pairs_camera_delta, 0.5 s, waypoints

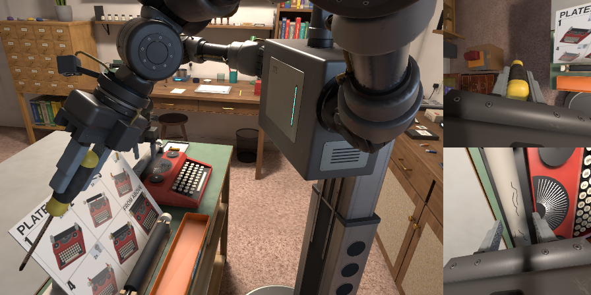R -298 36 1178, -2 90 44, 99 8 -13, 56. L -205 46 413, -54 84 12, 32 7 95, 29. Base. Camera 1472, 2 -90 -44

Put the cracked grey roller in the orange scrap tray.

R: position x=+0 y=+14 z=+6 rotation rx=-0.1 ry=-0.1 rz=+0.1 | L: position x=+0 y=+0 z=+0 grip=-29 | base forward=+0 left=+0 turn_left=+0.0
